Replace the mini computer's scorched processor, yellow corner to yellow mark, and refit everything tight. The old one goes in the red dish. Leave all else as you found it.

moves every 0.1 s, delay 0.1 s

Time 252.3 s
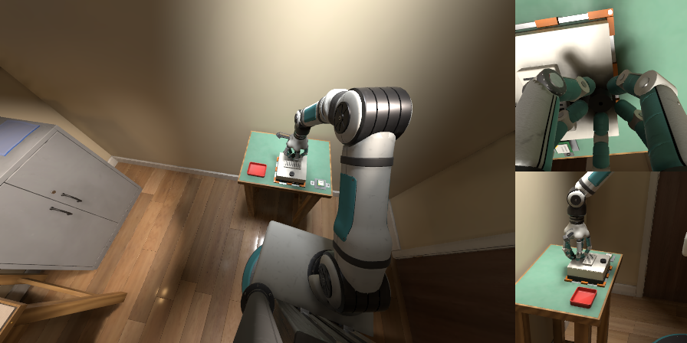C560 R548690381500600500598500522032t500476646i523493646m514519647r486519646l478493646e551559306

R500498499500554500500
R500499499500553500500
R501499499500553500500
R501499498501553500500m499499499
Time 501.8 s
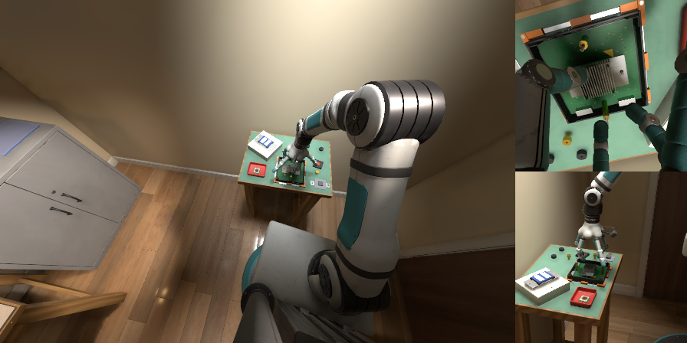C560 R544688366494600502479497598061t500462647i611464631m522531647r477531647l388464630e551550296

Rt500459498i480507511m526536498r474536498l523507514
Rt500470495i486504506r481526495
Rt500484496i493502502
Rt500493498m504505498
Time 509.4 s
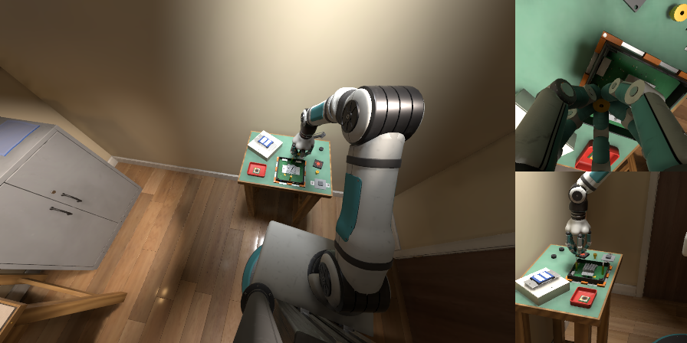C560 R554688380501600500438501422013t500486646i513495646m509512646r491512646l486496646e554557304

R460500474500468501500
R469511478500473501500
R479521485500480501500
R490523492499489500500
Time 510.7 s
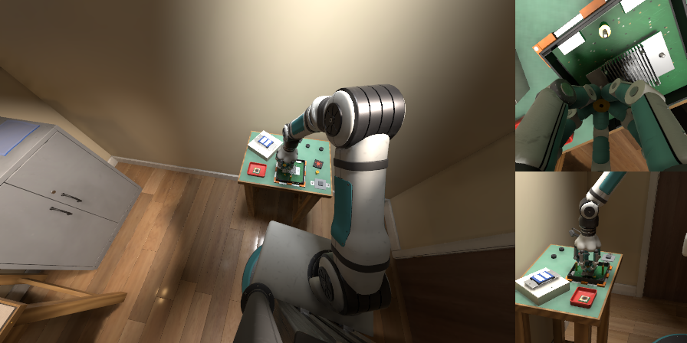C560 R535696368500600500490500401013t500486646i513496646m509512646r491512646l487496646e545556303

R501503499
R501502499
R501502499
R501501499
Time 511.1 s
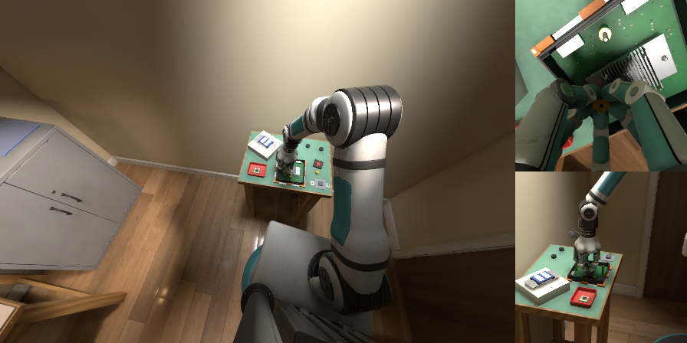C560 R536698368500600500490500401013t500486646i513496646m509512646r491512646l487496646e545557304

Ri488503493l512504493
hold
hold
R501499499500512500500
R501499499500525500500
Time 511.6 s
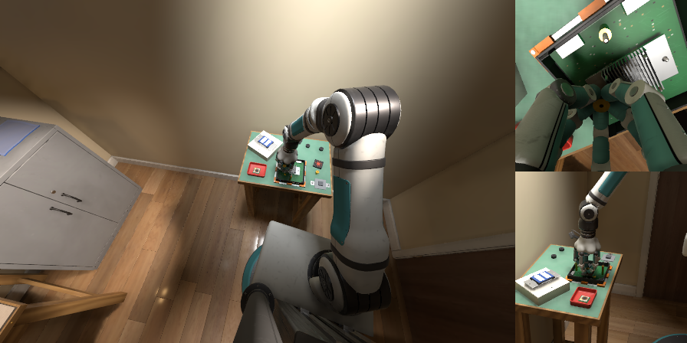C560 R536699369500600500489500401013t500486646i513496646m509512646r491512646l486496646e545557304

R501499499500538500500
R501499499500548500500
R501499499500553500500
R501499499500554500500
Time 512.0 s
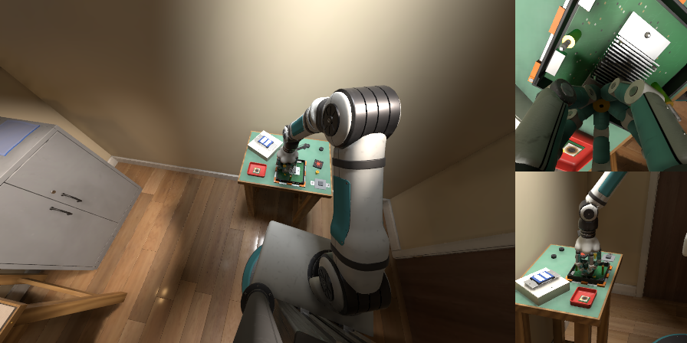C560 R536699369500600500442500419013t500486646i513495646m509512646r492512646l486497646e545557304

R501499499500553500500
R501499498500553500500t500508495i489505493m493491494r507489493l513501493
R501499498500554500500
R501499498500554500500
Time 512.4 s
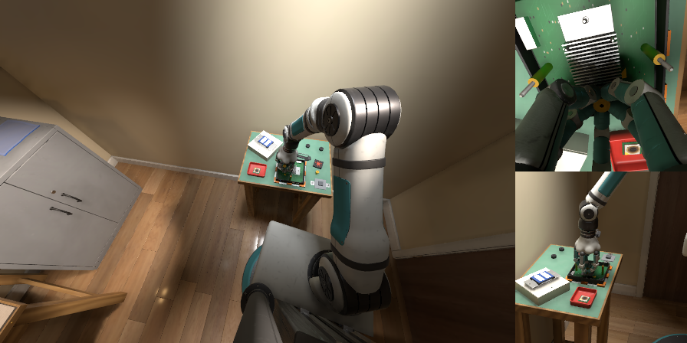C560 R536699368500600500401500484013t500487646i513495646m509513646r492513646l486497646e545557304

R501499498500554500500
R501499498500554500500
R501499498500553500500
R501499498500553500500
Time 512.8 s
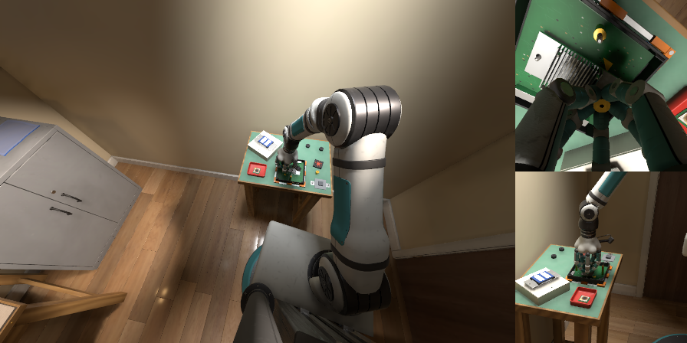C560 R536699368500600500419500559013t500487646i513496646m509512646r491512646l487496646e545557304

R501499499500554500500
R501499499500554500500
R500499498500554500500
R500499498500554500500
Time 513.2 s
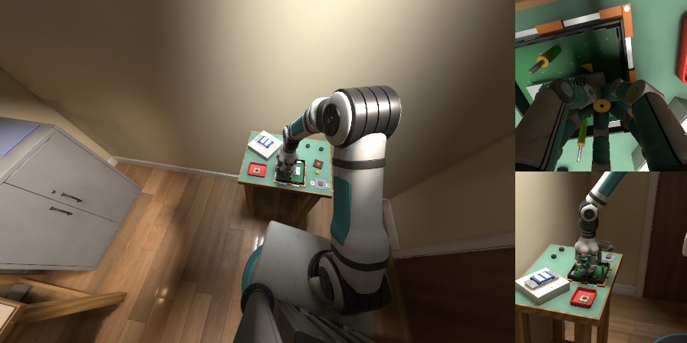C560 R536699368500600500485500599013t500486646i514496646m509512646r491512646l487496646e545557304

R501499499500553500500
R501499499500553500500
R500498499500554500500t500508496m492492494l511503494
R500498499500554500500
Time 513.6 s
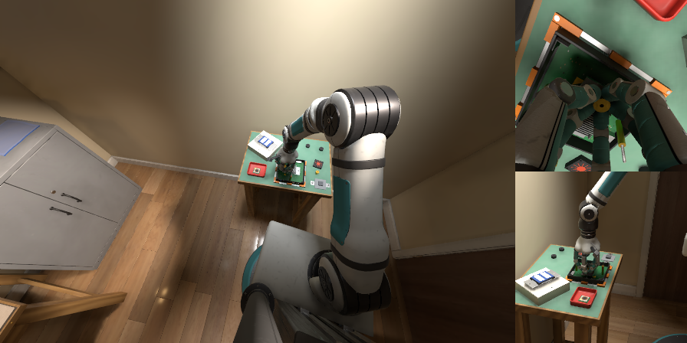C560 R536699368500600500559500581013t500486646i514496646m509512646r491512646l487496646e545557304

R501499499501554500500
R501499499501554500500
R501498499500553500500
R501499499500553500500
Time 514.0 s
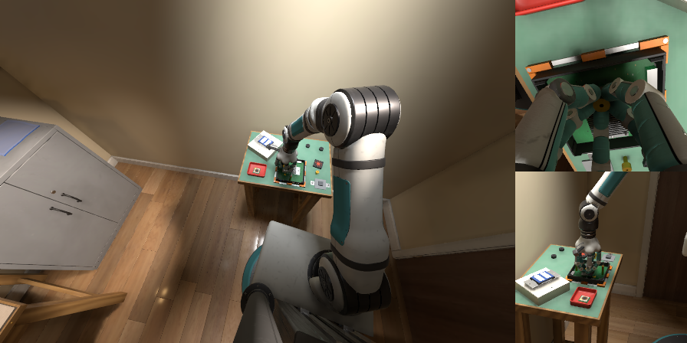C560 R536699368500600500599500514013t500486646i514495646m509512646r492512646l487496646e545557304

R501499499500554500500
R501498499500554500500
R501499499500553500500t500508496i490504494m493493495r507491494l511502494
R501499499500546500500t500503499i495502498m497497498r503496498l505501498
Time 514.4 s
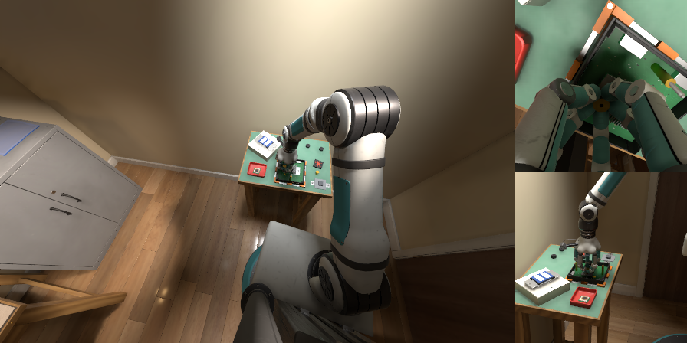C560 R536699368500600500580500440013t500486646i513495646m509512646r491512646l486496646e545557304

R501498499501536500500t500499500i501500500m501500500r500501500l500500499
R501497499501522500500m500501500l499500500
R500497499500509500500m500501500r500500499
R500497499t500499500i501500500m500501500r499500500l500500499
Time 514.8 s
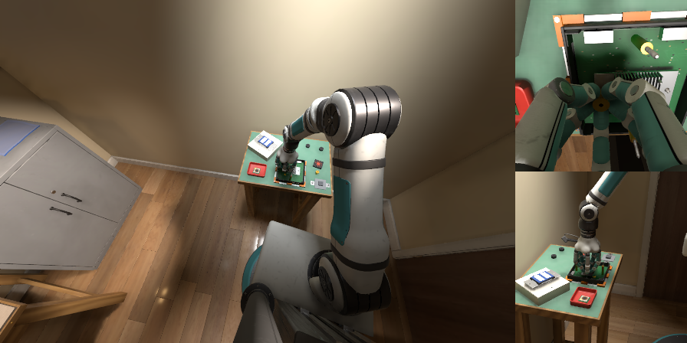C560 R536699368500600500538500408016t500484647i515494647m510513646r491513647l485496647e545557304

Rt500498500i502500500m501502500r499501500l499499500
R501498499t500496499i504499499m502503499r498503499l497499499
Rt500497500i503499500m502502500r498502500l497499500
Rm501501500l497499500
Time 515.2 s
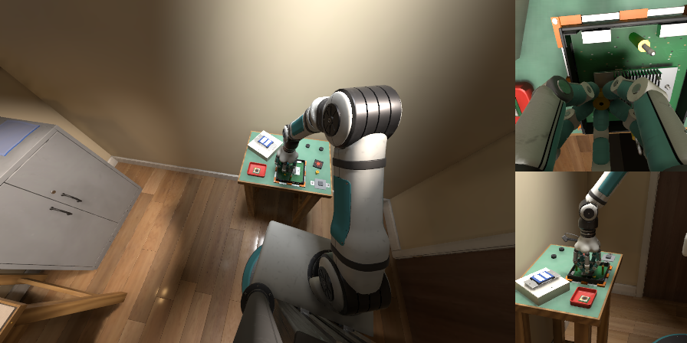C560 R536698368500600500537500407020t500482646i516494646m510515646r490514646l484495647e545557304

R500498499500492500500r499501501
R500498499500480500500i501500500l499499500
R501497499500466500500m500500501r500501500
R501497498500454500500
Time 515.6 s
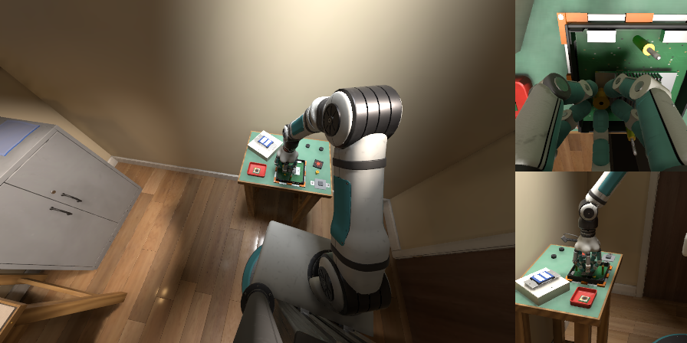C560 R536698368500600500549500413023t500480647i519494647m511516646r488516647l481494646e545557303

R501498498500448500500
R500499499500447500500
R500499499500447500500
R501499499500447501500
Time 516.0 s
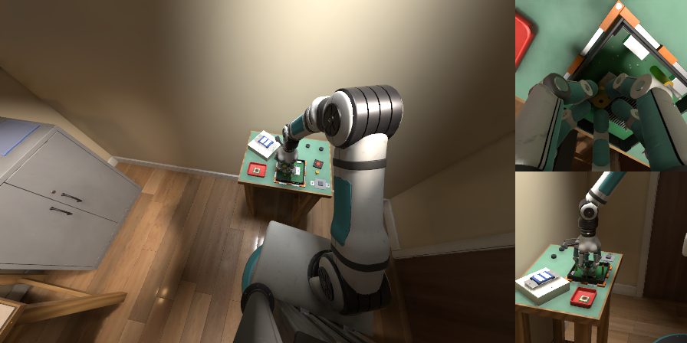C560 R536697368500600500594499467024t500480647i519494646m512516647r488516647l481494646e545557303

R501499499500446501500
R501499499500446500500
R500499499500446500500
R500499499500447500500
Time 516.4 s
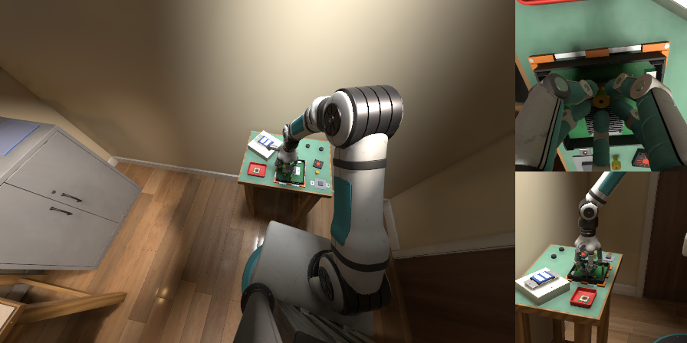C560 R536697368500600500590500543024t500480647i519494646m511516647r488516647l481494646e545557303

R501499499500447500500
R501499498500446500500
R501498499500446501500
R500498499500446501500
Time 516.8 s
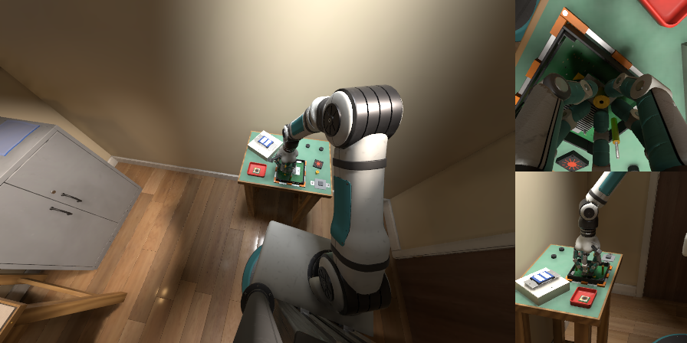C560 R536697368501600500533500594024t500480647i519494646m511516647r488516647l481494646e545557303

R500499499500447500500
R500500499500447500500
R501499499500446500500
R501499499500446500500
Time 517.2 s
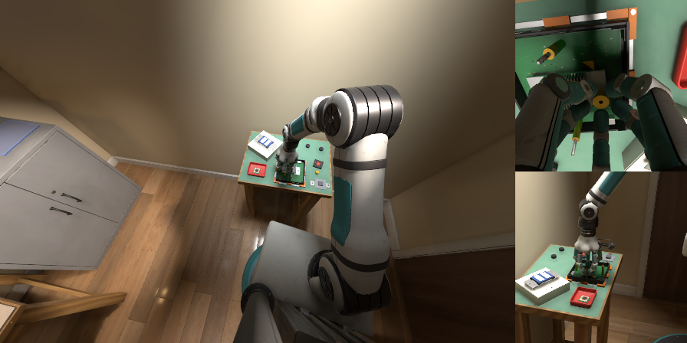C560 R536697368500600500456500590024t500480647i519494646m511516647r488516647l481494646e545557303

R501499499500446500500
R500499499500447500500
R501499499500447500500
R501499498500446500500
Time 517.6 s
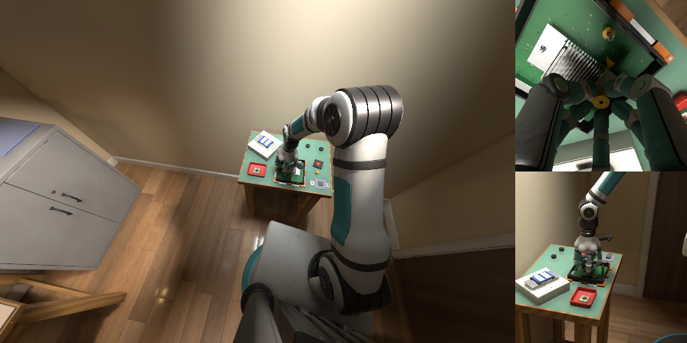C560 R536697368500600500409500541024t500480647i519494646m511516647r488516647l481494646e545557303

R501499498500446500500
R500498499500447500500
R500498499500447500500
R500499499500446501500
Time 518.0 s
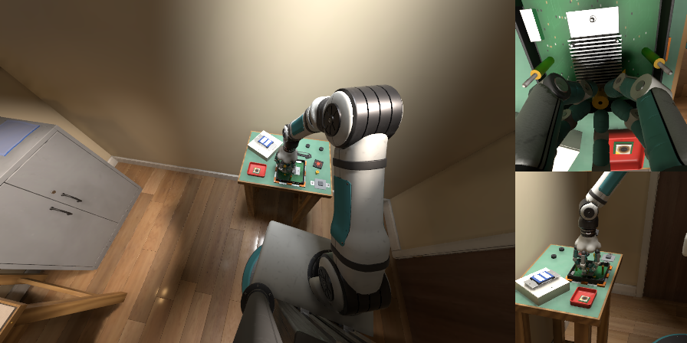C560 R536697368501600500410500456024t500480647i519494646m511516647r488516647l481494646e545557303

R501500499500446501500
R501501499500451500500
R501501499501461500500
R500500499501474500500t500503500i497501500m498497500r502497500l503501500
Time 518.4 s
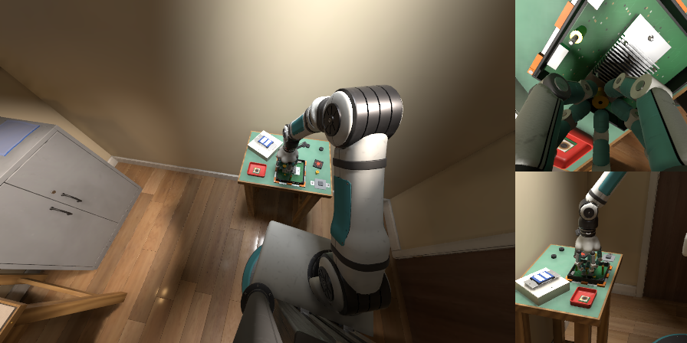C560 R536698368500600499466500406024t500480647i519494646m511516647r488516647l481494646e545557303

R501499499500488500500t500505500i496501500m497495500r503496500l504501500
Rt500505500i496502500r503496500l504501500
Rt500505500i495502500m496495500r503495500l505501500
R500499499500505500500t500500499i495502500m499499499r503495500l505501500
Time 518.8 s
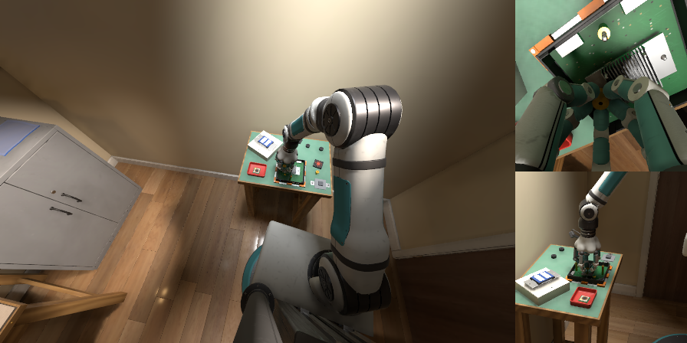C560 R536698368500600500489500401016t500484647i516495647m509513647r490513647l484495647e545557303

R500499498500516500500t500500499i495501500r500499499l501500500
R501500499500529500500t500504498i497501498m496495497r503496497l504501498
R501500499501542500500t500508497i492503495m493491495r505493495l508503495
R500500499501551500500t500511495i488505492m491488493r508489493l513504492
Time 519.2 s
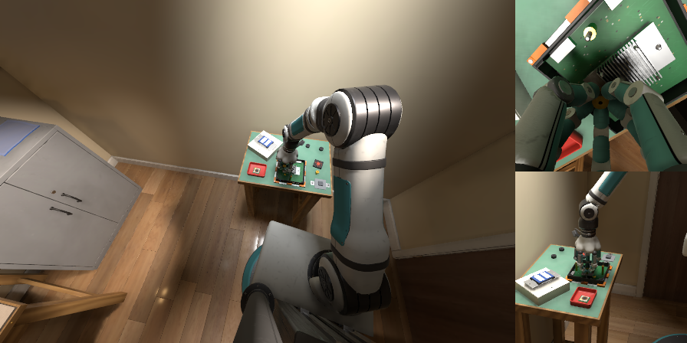C560 R536698368500600500474500403016t500484647i514495648m509512647r491512648l485495648e545557304

R500499499500554500500r508488492
R501499499500554500500
R501499499500553500500
R501499499500553500500i489505493m492488492r507488493
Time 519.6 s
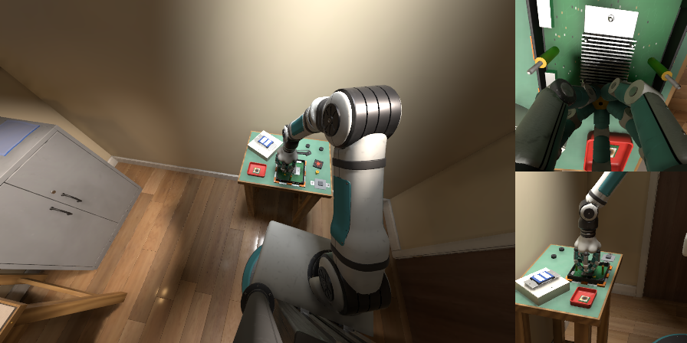C560 R536698368500600500411500454013t500486647i513495647m508511647r492512647l486496646e545557303

R501499499500554500500
R501499499501554500500
R501499499501554500500
R501499499500553500500
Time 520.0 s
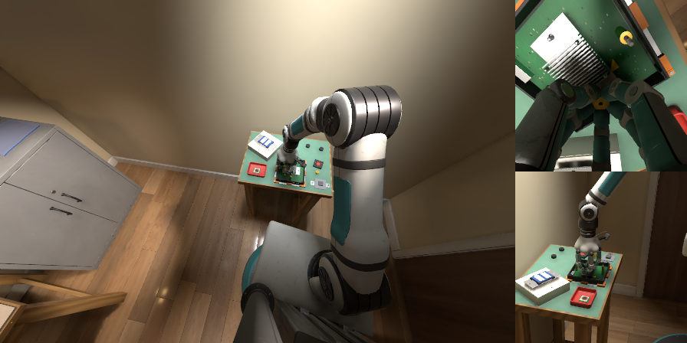C560 R536698368500600500405500531013t500486647i513495646m508511647r492512647l486496646e545557303

R501499499500553500500
R501499499500554500500i489506492r506488492l512502493
R501499498500554500500
R501499498500554500500
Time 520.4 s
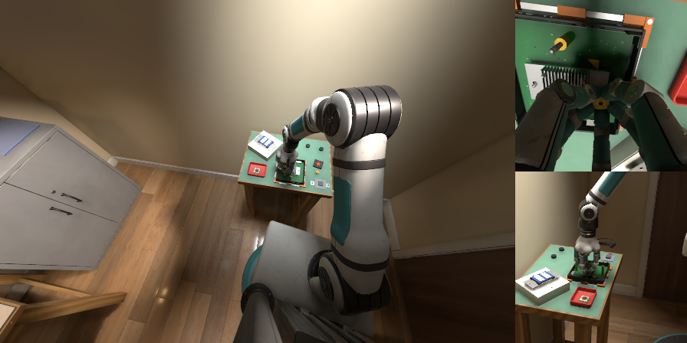C560 R536698368500600500455500589013t500486647i513495646m508511647r492512647l486496646e545557304

R501499498500554500500
R501499498500553500500
R501499498500553500500
R501499498500554500500
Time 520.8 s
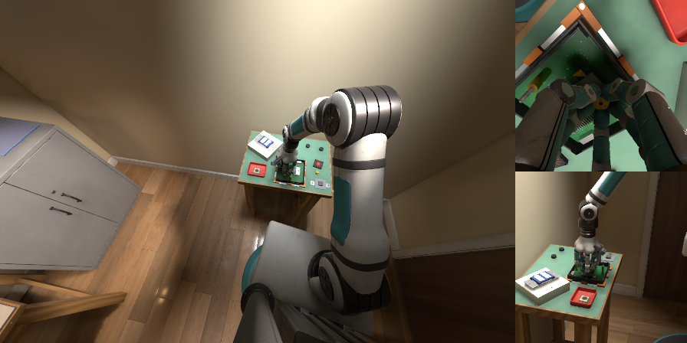C560 R536698368500600500531500595012t500486647i514495646m508511647r492512647l486495646e545557303

R501498498500554500500
R501498498500554500500
R501499498500554500500
R501499498500553500500i489507493m493488492r505488493
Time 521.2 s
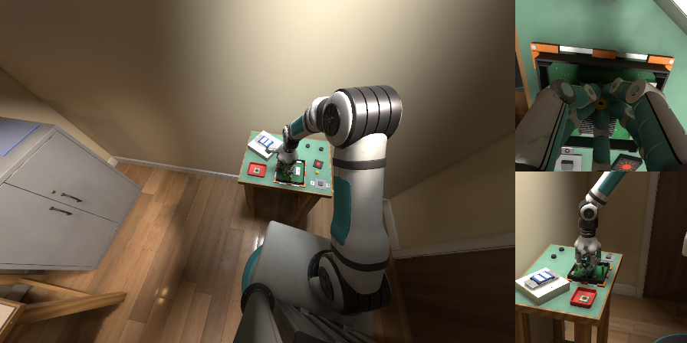C560 R536698368500600500589500545012t500486647i514495646m508511647r492512646l486495646e545557303

R501498498500553500500
R500498498500554500500
R500499498500554500500
R500498498500553500500
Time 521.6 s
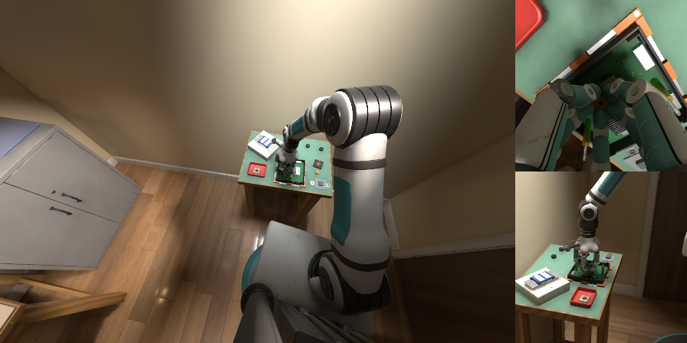C560 R536698368500600500595500468012t500485647i514496646m508511647r492511646l486495646e545557303

R501498499500551500500t500507497i492504496m495491496r504492496l508502496
R501499499500542499500t500502499i498501499m499497499r501498499l503501499
R500498499500531499500t500499500i501500500m500501500r500501500l500500499
R500497499501517500500l500500499
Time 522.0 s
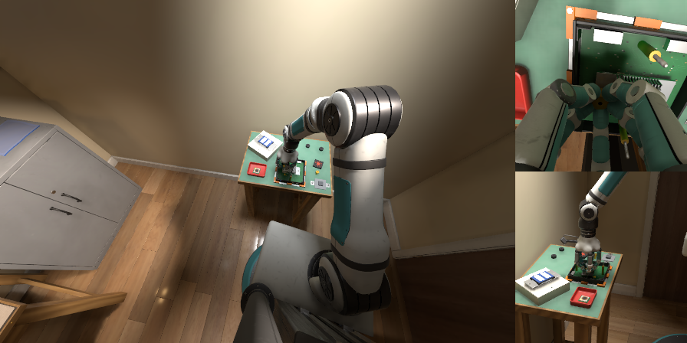C560 R536698368500600499551500414013t500485647i514496646m508511647r491512647l485495647e545557304

R501496499t500499499i501500499m500501499r499500499l499500499
Rm500501499r499500499l499499500
Rt500497500i503499500m502502499r498502499l497499500
Rt500496500m503503500r497503500l497499500
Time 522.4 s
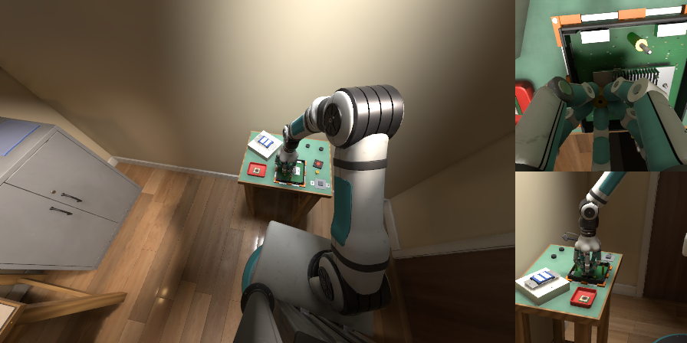C560 R536697368500600500537500407017t500483647i515496646m509513647r490513647l484495646e545556303

Rr498503500
R500499499500497500500m502503500l499500500
R500500499500487500500i501499500m501501500
R500500499500475500500
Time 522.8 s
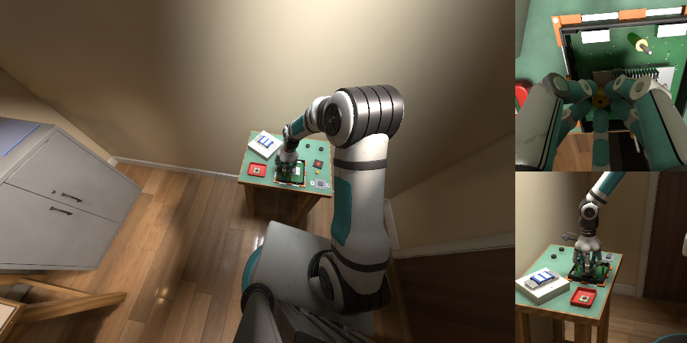C560 R536697368500600500539500408024t500480647i518495646m512516647r488516646l481494646e545556303

R500500499500462500500
R500499499500452500500
R501499499500447500500
R501499499500446500500
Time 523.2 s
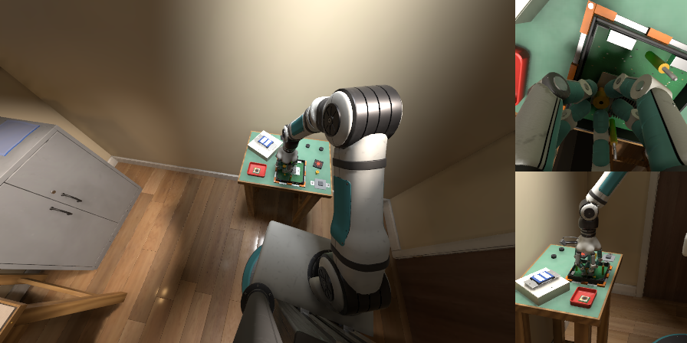C560 R535698368500600500579500439025t500480647i519494646m512516647r488516646l481494646e545557303

R501499499500446500500
R500499499500446500500
R500499499500447500500
R501499498500447500500
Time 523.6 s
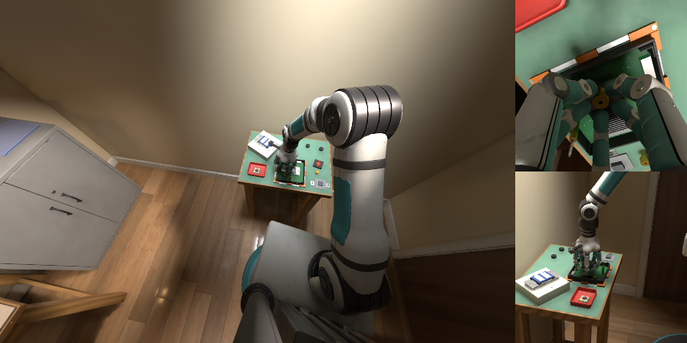C560 R536698368500600500599500514025t500480647i519494646m512516647r488516646l481494646e545557303

R501499498500446500500
R501499499500446500500
R500499499499447500500
R500499499499447500500
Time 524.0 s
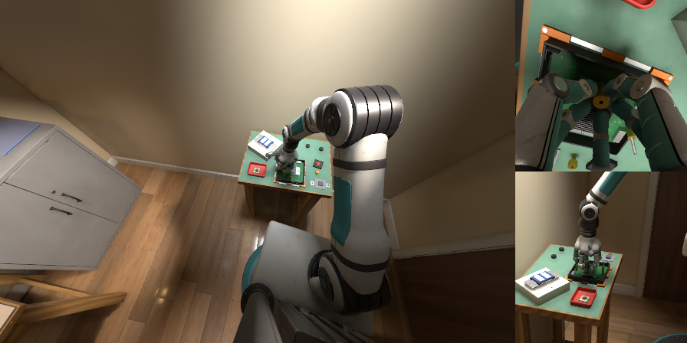C560 R536698368500600500560499580025t500480647i519494646m512516647r488516646l481494646e545557303

R501499499500446500500
R501499499500446500500
R501498499500447500500
R500499499500447500500
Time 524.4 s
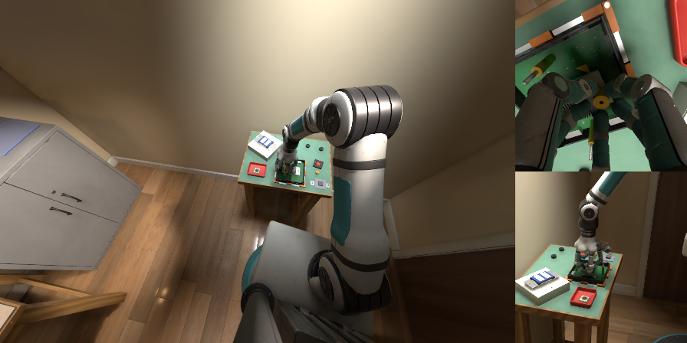C560 R536698368500600500496500600025t500480647i519494646m512516647r488516646l481494646e545557303

R500499499500446500500
R500499499500446500500
R501499499500446500500
R501499499500447500500
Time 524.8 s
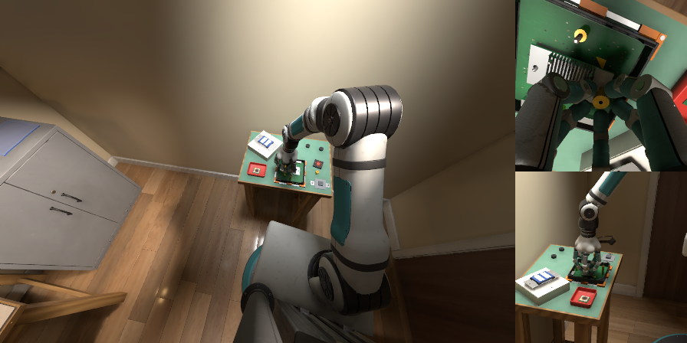C560 R535698368500600500420500560025t500480647i519494646m512516647r488516646l481494646e545557303

R501499499500447500500
R500499499500446500500
R500499499500446500500
R501499499500447500500
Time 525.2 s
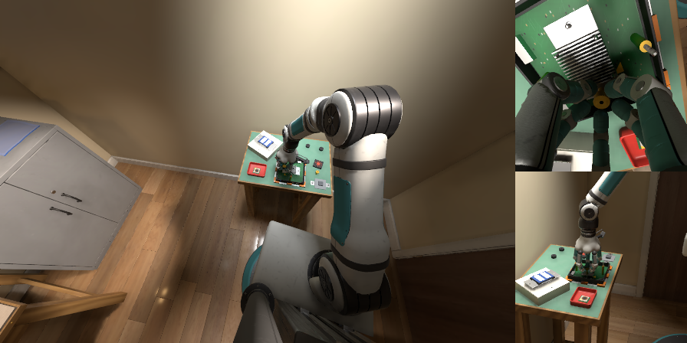C560 R536698368500600500401500485025t500480647i519494646m512516647r488516646l481494646e545557303

R501499498500447500500
R501499498500446500500
R500499499500447500500
R500500499500455500500
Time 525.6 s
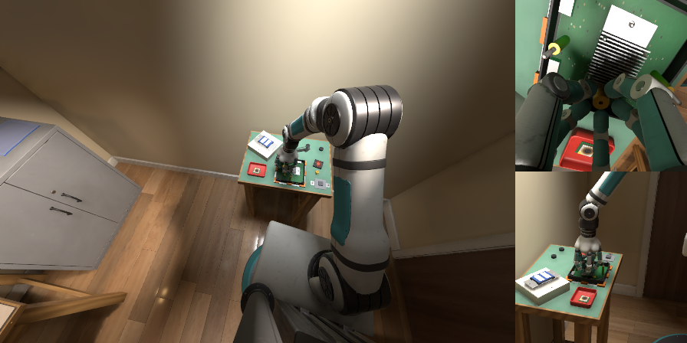C560 R536698368500600500441500420025t500480647i519494646m512516647r488516646l481494646e545557303

R501501499500465500500t500501500m499499500
R501501499500480500500t500505500i496501500m497496500r502497500l504501500
R501500499500492500500r503496500
Rt500505500m497496500l504501500
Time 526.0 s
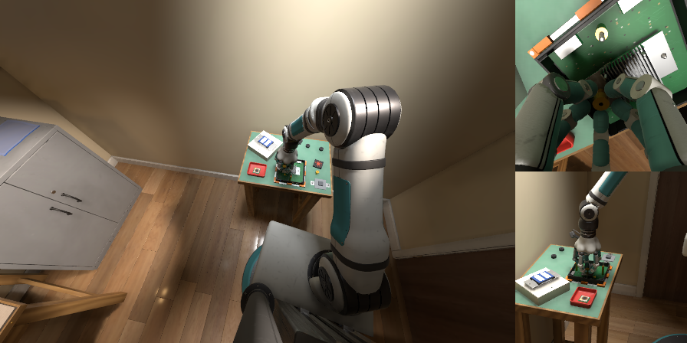C560 R536698368500600500488500401023t500481647i518494646m511515647r488516646l482494646e545557304

R500499499500501500500t500505500i496501500m496495500r503496500l504502500
R500499499500510500500t500503500i496501500m499499499r503496500l504502500
R501499499500521500500t500501500i499500500m498498499r501499500l501500500
R501499499500535500500t500504497i495502497m495494496r503495497l505501497
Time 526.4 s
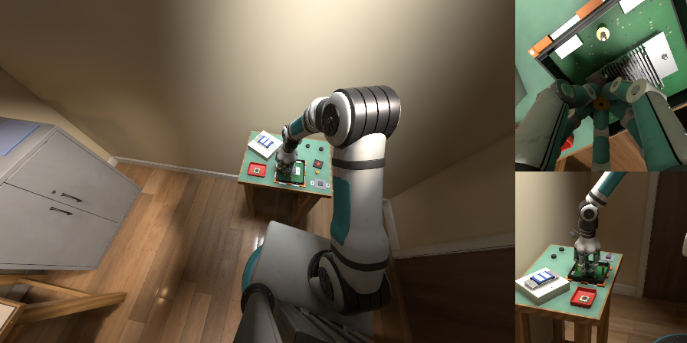C560 R536698368501600500484500401015t500485648i515495647m509512648r491513647l485495647e545557304

R501499499501547500500t500508495i491504494m492490493r506491493l509502494
R500499499501552500500t500509494i489504493m491489492r507489492l512503493
R500499499500553500500t500509495m491489492
R500498499500554500500i490504494l511504494
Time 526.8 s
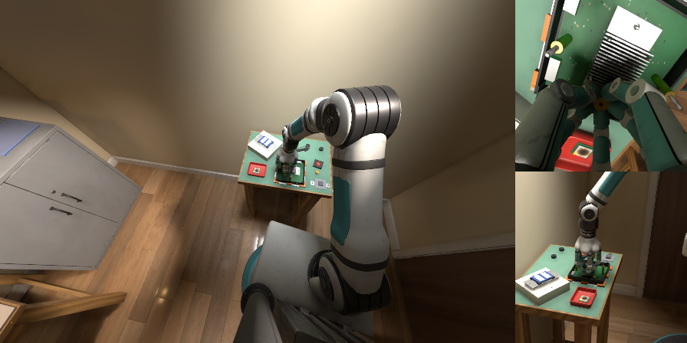C560 R536699368500600500430500429013t500486646i514495646m509512647r492512646l486495646e545557304

R501498499500554500500m492489493
R501498499501553500500i490505494
R501498499501554500500
R500498499500554500500
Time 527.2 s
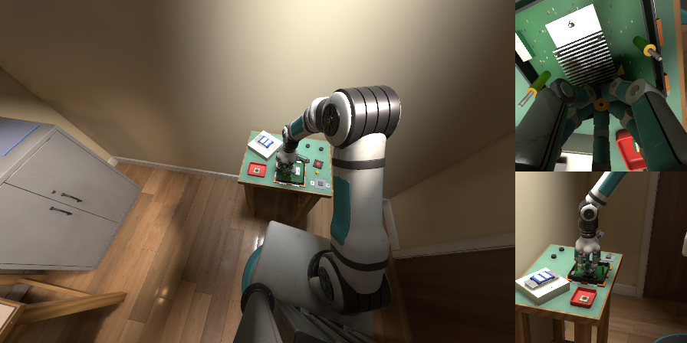C560 R536699368500600500400500499013t500486646i514495646m509512647r492512646l486495646e545557304

R500498499500554500500
R500498499500553500500
R501498499501553500500
R501498499501554500500
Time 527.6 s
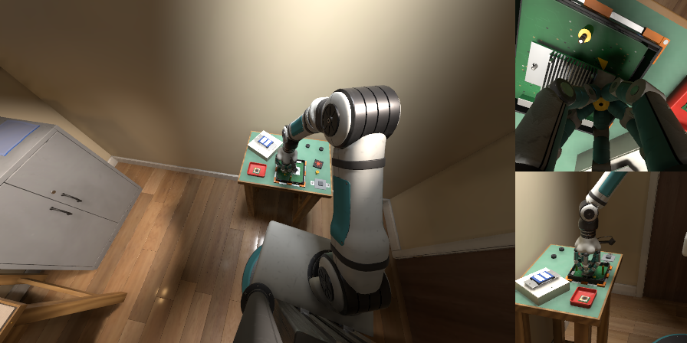C560 R535699368500600500429501571013t500486646i514495646m509511647r492512646l486495646e545557304

R501498499500554500500
R501498499500554501500
R501498499500554500500
R500498499500553500500r505489494
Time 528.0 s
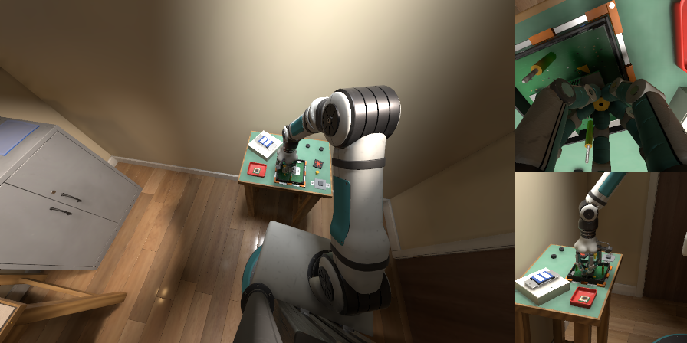C560 R536699368500600500500500600013t500486646i514495646m509511647r492512646l486495646e545557304

R500498499500553500500
R501498499501554500500
R501498499501554500500
R500498498500554500500
